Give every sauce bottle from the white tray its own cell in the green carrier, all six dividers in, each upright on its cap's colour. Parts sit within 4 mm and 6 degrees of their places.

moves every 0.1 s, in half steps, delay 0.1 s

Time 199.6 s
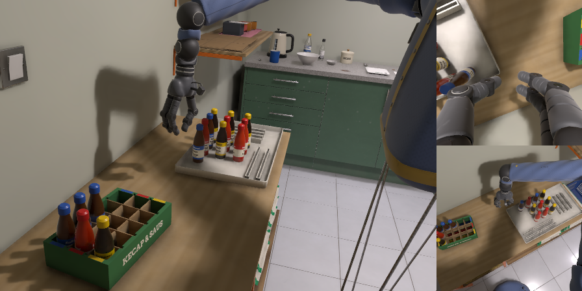C524 R479622562494600493435490425031t500473677i515526678m485526678e571495617

R550504593501510499500
R547498593500510500500
R546500589500508500500e570502530
R539500573501506499500
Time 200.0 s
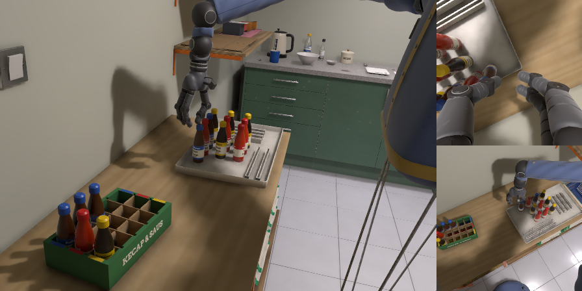C524 R489622582493600493429490430031t500473677i515526678m485526678e588495625

R527498552503506500500
R513496526
hold
hold
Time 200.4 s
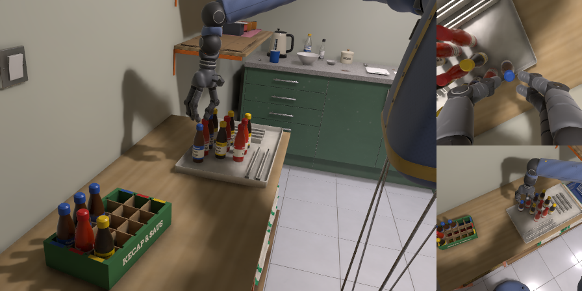C524 R495622595493600494427491433031t500473677i515526678m485526678e597495628

hold
R502512496
R503526494t500504500i500495500m500495500
R503530494500500497500t500505500m500494500
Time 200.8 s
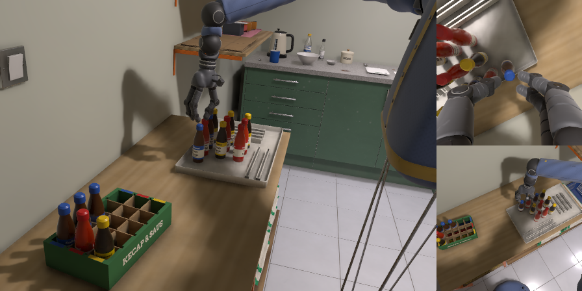C524 R495623595493600494427491433031t500473677i515526678m485526678e596495628

R502524496t500505500i500494500m500494500
R500520497500500500500t500505500i500494500m500494500
R501514499t500505500i500494500m500494500
R503506497t500501500i500498500m500500499
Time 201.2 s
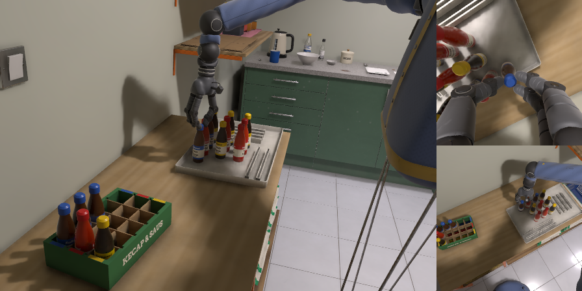C524 R495630594494600494426492433019t500478677i515520678m485519678e594498627

Rt500510496i500492497m500492497
Rt500520491i500484493m500484493
Rt500528486i500478490m500477490
R500500497
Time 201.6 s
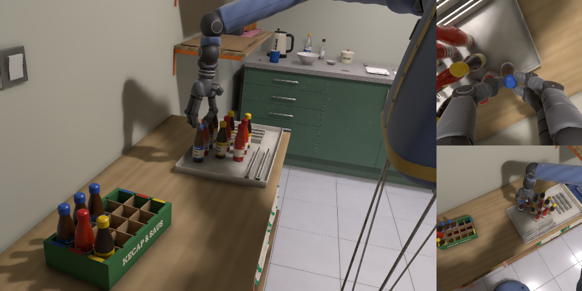C524 R495631594494600494426491433015t500481676i515518678m485517678e594499627

hold
R503494497m500479491
R503474497
R499448493e503478500
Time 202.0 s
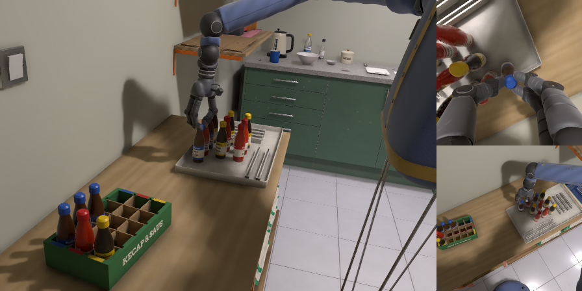C524 R495631594494600494426492433013t500481676i515517678m485517677e594499627

R489432474500498500500e490464495
R479432451500494500500
R465448425500490500500
R457470411501488499500
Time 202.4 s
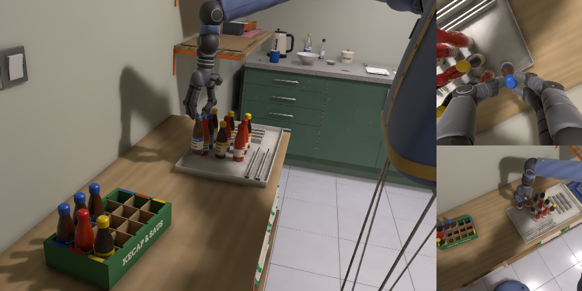C524 R493619590494600494428491431013t500481676i515517678m485517677e593493627

R452480402500486500500e422492464
R453480401500486500500e427488464
R456480401500486500500e427494461
R456480401500488500500e429496460
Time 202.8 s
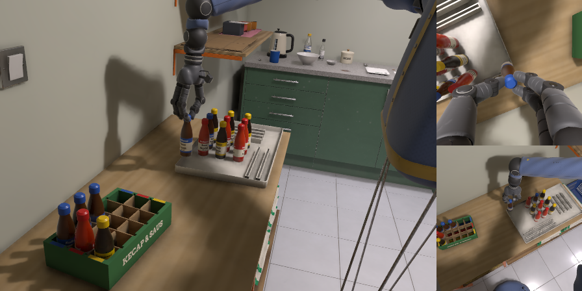C524 R482614570495600494435492425013t500481676i515517678m485517677e578490620

R455482403499488501500e428496456
R455486403500488500500e428498453
R453488401500488500500e426500448
R453490401500490500500e427506446
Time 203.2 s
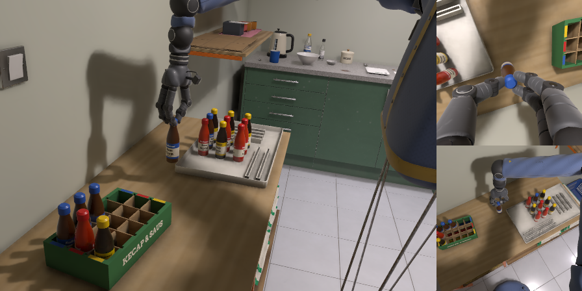C524 R472612550495600493442492419013t500481676i515517678m485517677e561488610

R455490403499490501500e431506444
R456494401499490501500e432506440
R456496401499492501500e432506434
R455494400500492500500
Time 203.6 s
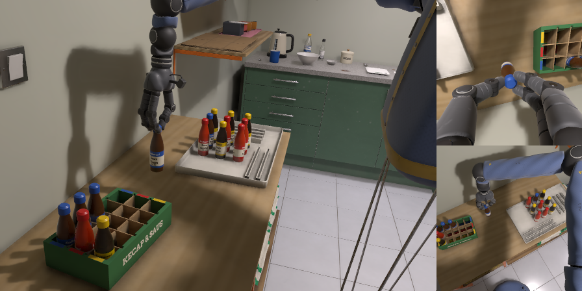C524 R462611529496600492449491415013t500481676i515517678m485517677e546488597

R453494401500492500500
R453496401500492503500
R455496403500492503500e440508422
R455494403499492501500e443500419
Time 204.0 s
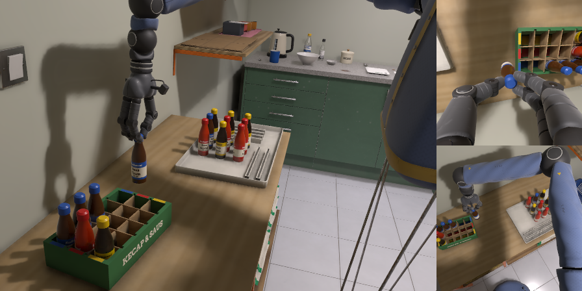C524 R451610508496600492454491412013t500481676i515517678m485517677e531490582

R456494401499492501500
R457496405501492501500
R465496423501492501500
R475496441
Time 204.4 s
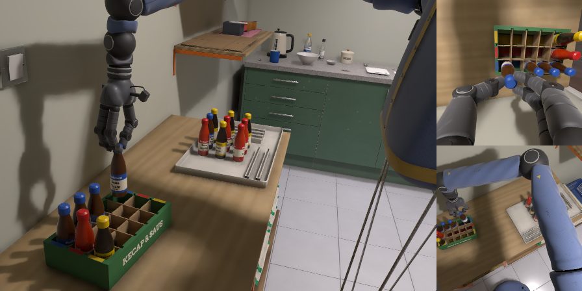C524 R441610488497600492459492409013t500481676i515517678m485517677e519490564

R490496469499498501500
hold
hold
hold
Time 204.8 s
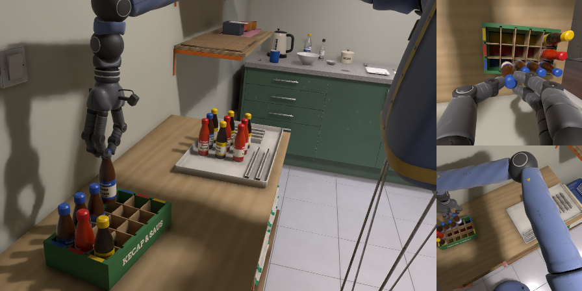C524 R437610480497600492462491408013t500481676i515517678m485517677e516491557

R502514496
R500532494
R502548496e492528486
R500554497
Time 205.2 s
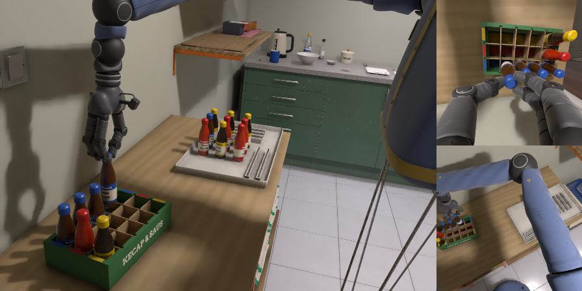C524 R437614480497600492462491408013t500481676i515517678m485517677e515494557

R503554497500500500500
R506552497
R501532499
R500520497t500520491i500483493m500484494
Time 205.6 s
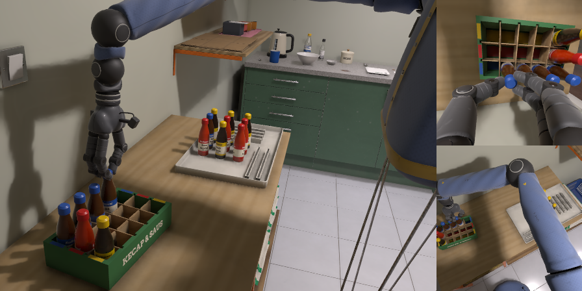C524 R437626480497600491462491408013t500481676i515517678m485517677e514500555

R500508497t500507497i500494498m500494498
Rt500499500i500501500m500501500
Rt500498500i500502500m500502500
Rt500497500i500503500m500503500
